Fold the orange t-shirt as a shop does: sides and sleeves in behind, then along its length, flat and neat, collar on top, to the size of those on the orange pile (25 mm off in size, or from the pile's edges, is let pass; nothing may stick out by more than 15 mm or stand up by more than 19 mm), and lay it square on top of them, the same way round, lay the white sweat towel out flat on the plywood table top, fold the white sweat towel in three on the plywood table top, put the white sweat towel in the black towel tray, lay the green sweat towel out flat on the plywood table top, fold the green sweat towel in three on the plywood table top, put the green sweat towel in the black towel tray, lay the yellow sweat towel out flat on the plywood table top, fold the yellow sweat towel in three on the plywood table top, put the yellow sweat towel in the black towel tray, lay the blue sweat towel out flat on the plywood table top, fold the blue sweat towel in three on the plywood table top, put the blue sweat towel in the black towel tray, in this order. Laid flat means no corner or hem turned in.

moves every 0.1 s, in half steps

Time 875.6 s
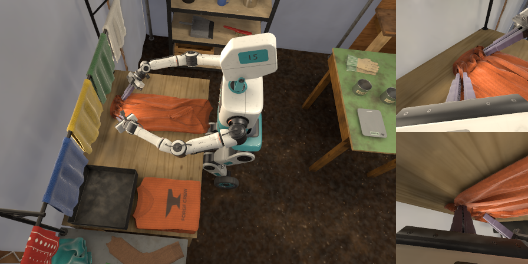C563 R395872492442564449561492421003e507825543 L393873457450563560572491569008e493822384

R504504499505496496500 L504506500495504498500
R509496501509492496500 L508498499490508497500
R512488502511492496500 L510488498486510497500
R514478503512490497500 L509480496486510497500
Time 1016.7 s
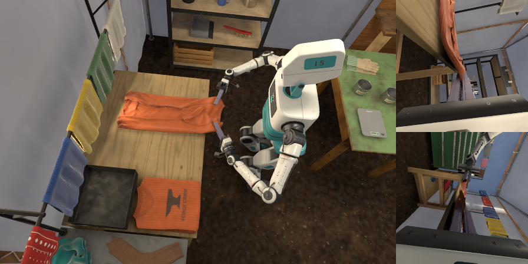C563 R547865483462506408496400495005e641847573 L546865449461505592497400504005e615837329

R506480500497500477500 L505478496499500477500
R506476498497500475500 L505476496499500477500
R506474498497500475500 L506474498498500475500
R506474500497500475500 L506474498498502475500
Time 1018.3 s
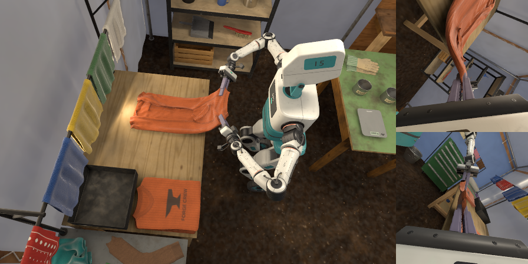C563 R554836481473524407430428501005e634819586 L552836446476534591430429508004e604784324

R507462497498500486500 L506460498498500486500
R507464497498500486500 L506462498498500486500
R506464500497500486500 L504464499499500487500
R506464500497500488500 L504466500499500487500
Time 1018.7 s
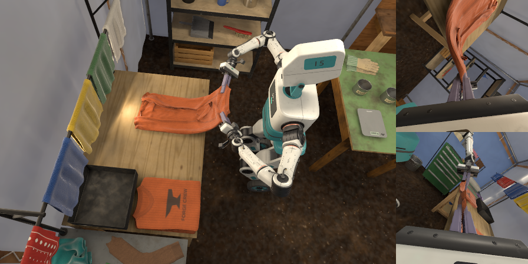C563 R555828481476526406423437502005e633816587 L553828445480537591423436509004e606775326

R504466499499500487500 L506468500499500487500
R504470499500500489500 L506468498500500489500
R504472499498500490500 L504472499500500489500
R506474498498500490500 L504474499500500489500
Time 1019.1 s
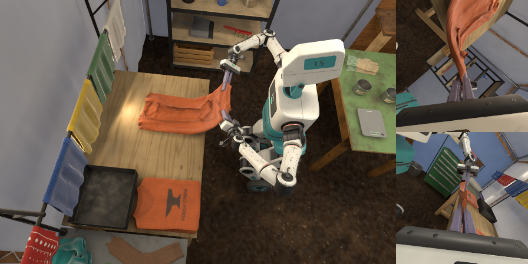C563 R556821480478528406418443502005e631814587 L554821445483539591418443509004e608771326

R504476499499500492500 L504476500499500492500
R504478499499500492500 L504478500500500494500
R503486501e496490500 L502486499500500496500
Re500494500
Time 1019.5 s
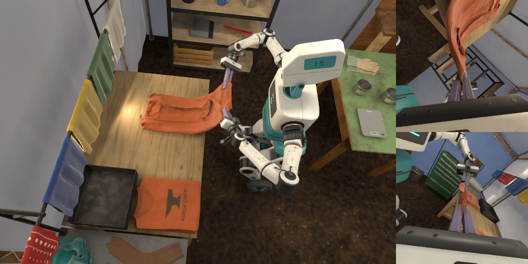C563 R557817480480528406414448503005e630812587 L555817445485540590415448509004e610769327

Le500506496
hold
hold
hold
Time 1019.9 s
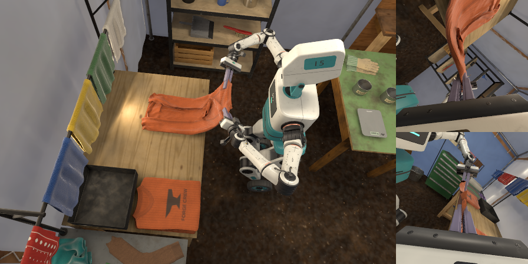C563 R557817480480528406415448503005e630812587 L555817445485540590415448509004e610769326

hold
hold
hold
hold
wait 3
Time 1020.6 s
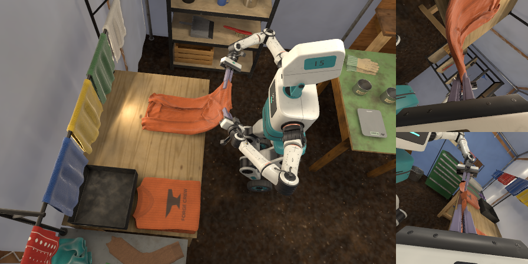C563 R557817480480528406415448503005e630812587 L555817445485540590415448509004e610769326

R504494499501500497500 L504494500499500498500
R508488499500500496500 L508488499500500494500
R511484500500500494500 L511484500500500494500
R513482499500500494500 L513482499500500494500
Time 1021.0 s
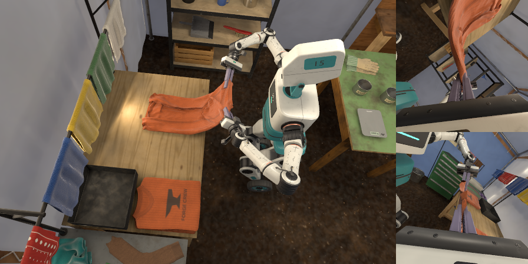C563 R558814480480529406413451503005e630811587 L557814445486541590414450509004e611768327

R514480498499500492500 L514482498499500492500
R516480498499500492500 L514480498499500492500
R514480498500498494500 L514480498499500492500e509502496
R513482499500498494500 L514480498499500492500e509504494
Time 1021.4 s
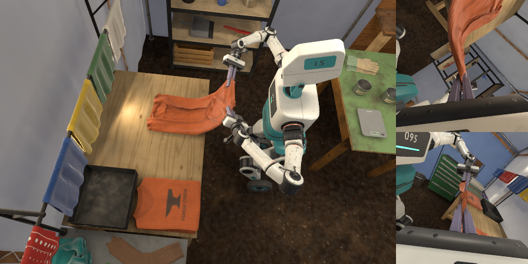C563 R562810480482530406411455503005e631809588 L560810445489542590411456509004e613767326

R510484498498500494500 L513484499500500494500e507502497
R510486498498500494500 L509486501500500496500e504502499
hold
L502498499
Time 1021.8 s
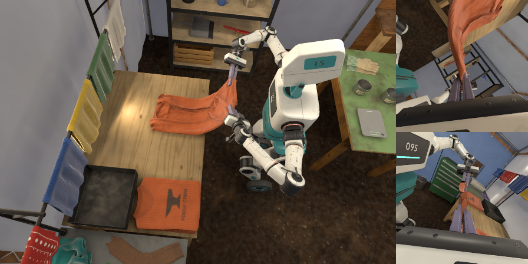C563 R563807479484529406409459503005e631808588 L562807444490543590409459509004e614767325

R500500500
hold
hold
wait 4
R492492501500500496500 L491492499500500494500
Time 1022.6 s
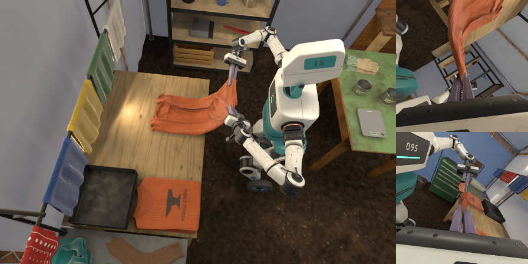C563 R563807479484530406409459503005e631808588 L562807444490543590409459509004e614768325

R484484502501500491500 L483484500500500489500e483494511
R475480502499502487500 L475480502499500487500e477496512
R474478500498502486500 L473478502498500486500e473496513
R473476502498500486500 L471474503498500486500e472496516
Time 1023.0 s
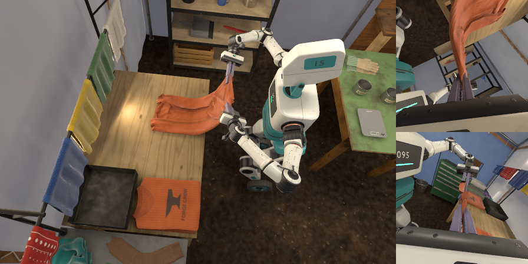C563 R558803480486531406405468503005e624809586 L556803445495544590405469510004e610766328

R473476502498500486500 L472476500498500486500e474498515
R475478502499500487500 L474480500501500487500e477500512
R481482501500500489500 L480482499501500491500e480500510
R489490500 L489490500500500496500
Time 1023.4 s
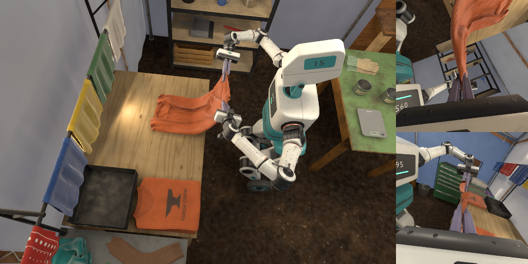C563 R553799480489531406403477503005e617809583 L551798445499545589403477510004e605766331

hold
hold
L500500500500500500500
B506500500
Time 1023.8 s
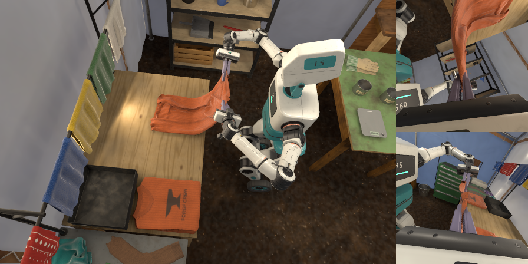C563 R553798480489531406403477503005e616809583 L551798445499545589403477510004e604766331

B520500500
B535500500
R492504501499500498500 B547500500
B552500500
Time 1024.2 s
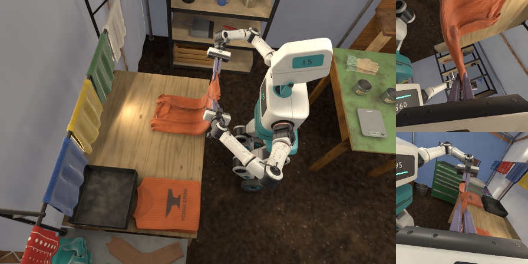C563 R537798481489531406403477504005e603809584 L535798446499545589403477510004e591766332

R500500500 B550500500
B542500500
B528500500
B511500500
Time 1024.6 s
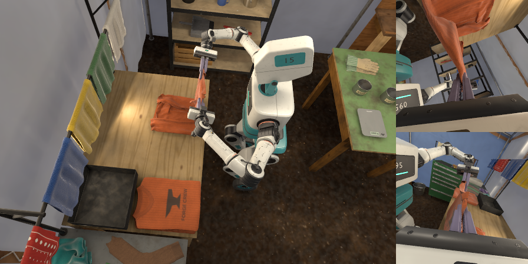C563 R520799482489531406403477503005e585809585 L518799447499545589403478510004e573766333

hold
hold
hold
hold
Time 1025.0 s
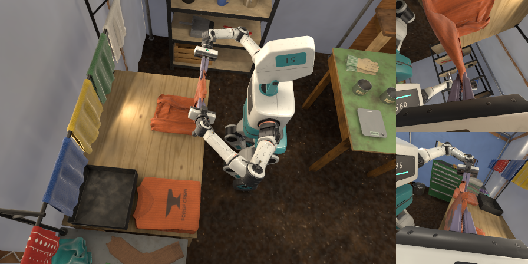C563 R522798482489531406403477504005e585809585 L520799447499545589403478510004e573766333

hold
hold
hold
hold
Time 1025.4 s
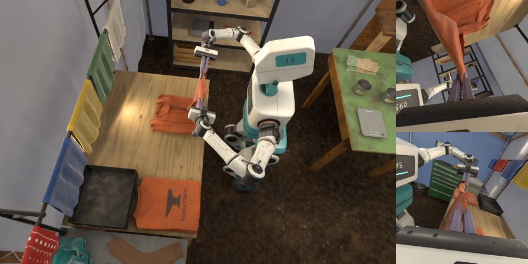C563 R522798482489531406403477504005e585809585 L520799447499545589403478510004e573766333

hold
hold
hold
R494506500499500496500 L494506500499500496500
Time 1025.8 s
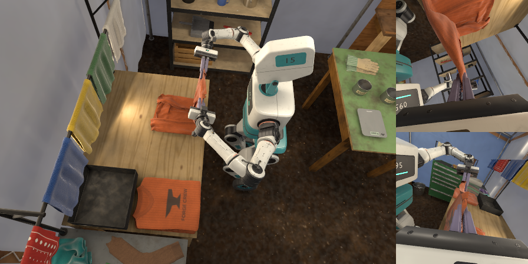C563 R521799482489531406403477504005e585809585 L519799447499545589403478510004e573766333

R489512500500500494500 L489512500500500494500e484510504
R485516500501500491500 L486516502501500491500e481512506
R483516500500500489500 L483516500500500489500e480510508
R481518501497500488500 L481518501499500487500e477506512
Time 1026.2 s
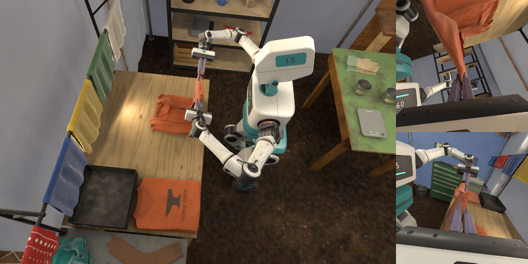C563 R518802482492531405401484504005e582810584 L516802447503545589402485510004e569768335

R479520502497500488500 L479520502499500487500e476504514
R477522503499500487500 L477522503499500487500e476502516
R477522503499502487500 L477522501498498486500e474504517
R477522501498502486500 L475524502498498486500
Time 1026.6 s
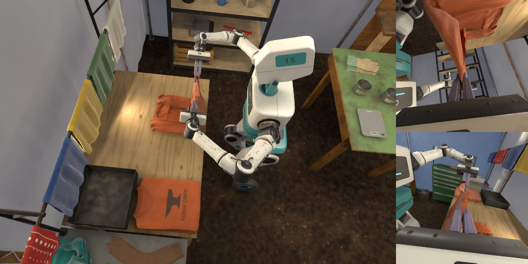C563 R513807483494531405400494504005e579812582 L511807448507545589401495510004e563769338

R475524502498500486500 L475524502498500486500
R473526502499500487500 L475526502498500490500
R473528502501500491500 L473526502499500492500
R475526502500500494500 L475526502500500494500
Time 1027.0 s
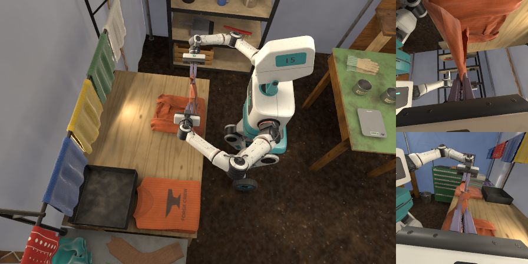C563 R507812483497531405400503504005e574814578 L505812448511545589401503510004e557770342

R473526502500500496500 L473528502500500496500
R473526502500502496500 L473526502500498496500
R475526502500502496500 L475526502499498496500
R477526501500500496500 L477524501499500496500
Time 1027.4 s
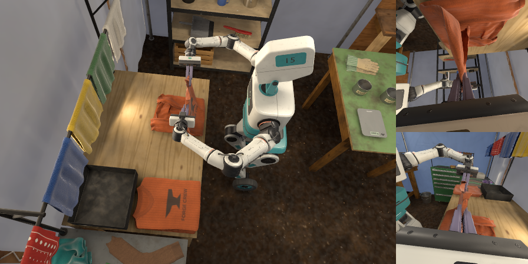C563 R502818484498531405400506504005e571816576 L500818448512545588401506510004e552773346

R475524503500500496500 L475524502500500496500
R477524503500500496500 L477522501500500496500
R479522502499500496500 L479522502499500496500
R481518501 L481520501499500496500
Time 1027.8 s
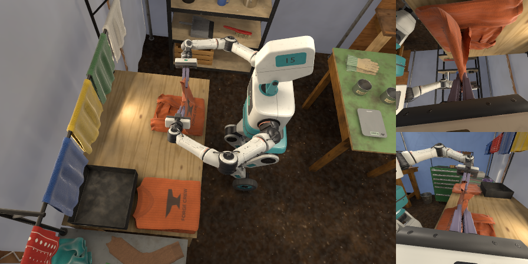C563 R497823484499530405401509504005e567818572 L495823449514545588401510510004e548776350

R483518500501500497500 L481518501
R485516500501500497500 L484516502501498497500
R486512502 L487514501
R492508501499502498500 L491508499499500498500
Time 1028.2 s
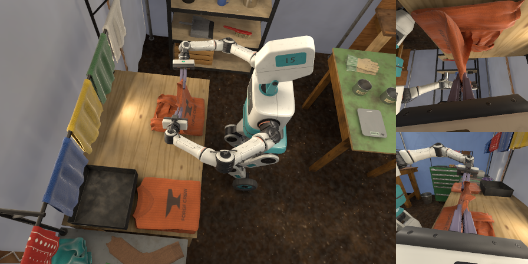C563 R494826484500530405401511504005e565819570 L492826449514545588401512510004e545779352

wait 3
L500500500
hold
hold
R502498499 L502500499
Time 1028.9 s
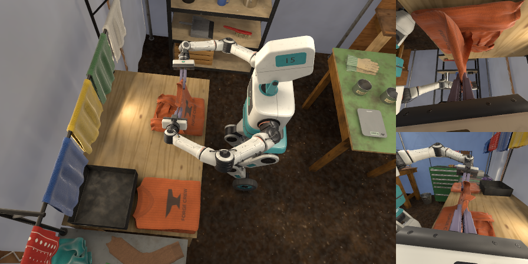C563 R494826484499530405401511504005e565819570 L491826449514545588401512510004e545779353

hold
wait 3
R503500501 L503500501
R504500500 L504500500 B501500500
R506500500 L506500500 B503500500
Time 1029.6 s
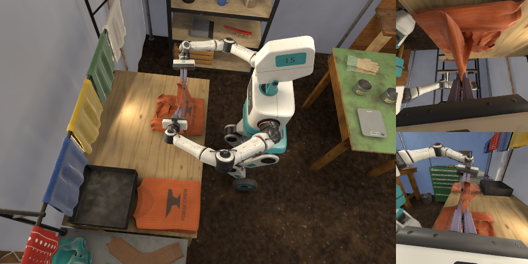C563 R494826484499530405401511504005e566819570 L492826449514545588401512510004e545779352

R508500499 L508500499 B505500500
R511500500500498500500 L513500499 B506500500
R514500498 L514500498 B507500500
R517500500 L516500498 B508500500
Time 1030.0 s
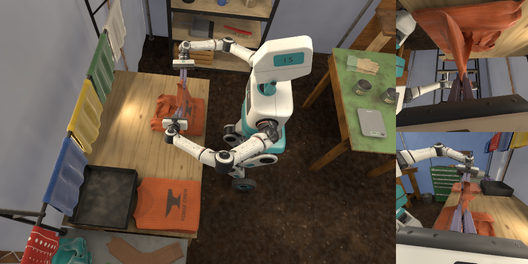C563 R494826484500530405401511504005e564820571 L492826449514545588401512510004e544778351

R519500499 L519502499 B509500500
R521500498 L521502498 B510500500
R523500497 L523500497 B512500500
R525500498 L525498498 B513500500
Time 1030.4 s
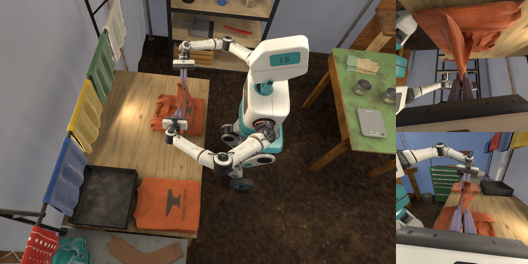C563 R494826484500530405401511504005e564820574 L492826449514545588401512510004e542778348

R528502500 L527500498 B513500500
R528500500 L529500497e516494485 B513500500
R529498497e522492517 L530500499e516490487 B514500500
R532500498 L530500499 B516500500
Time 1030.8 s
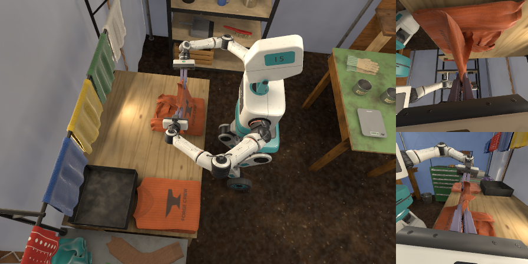C563 R495826484500530405401511504005e562820578 L492827449514545588401512510004e540776345

R532500498 L532500498 B516500500
R532500498 L533500495 B516500500
R533500497 L535500497 B516500500
R535500497 L533500497 B517500500
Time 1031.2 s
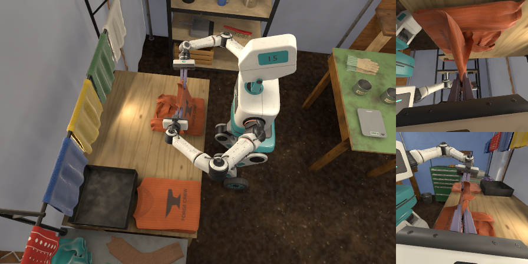C563 R495826484500530405401511504005e561819582 L493826449514545588401512510004e537776341

R535500497 L533500497 B517500500
R534500499 L533498497 B517500500
R534500499 L535500497 B517500500
R533500497 L533500497 B517500499
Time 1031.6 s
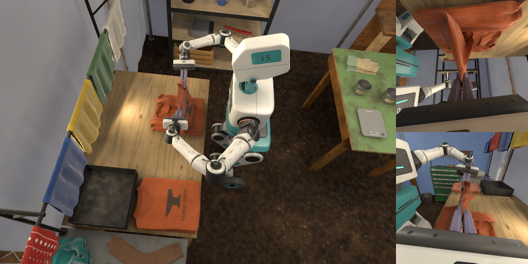C563 R495826484500530405401511504005e559818586 L493826449514545588401512510004e534776338

R533500497 L532500498 B516500499
R533500497 L533500497 B516500500
R532500498 L533500497 B516500500
R529500497 L530500499 B515500500
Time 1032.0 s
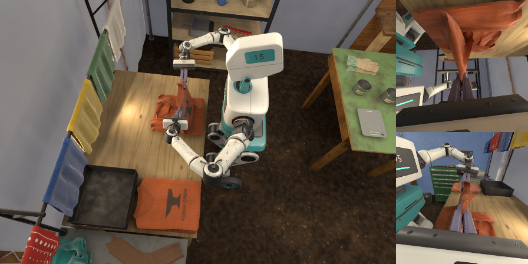C563 R495826484499530405401511504005e558816589 L493826449514545588401512510004e531776335

R529500497 L527500498 B514500500
R530498499 L529500497 B514500500
R527500498 L527500498 B513500500
R523500499 L523500499 B512500500
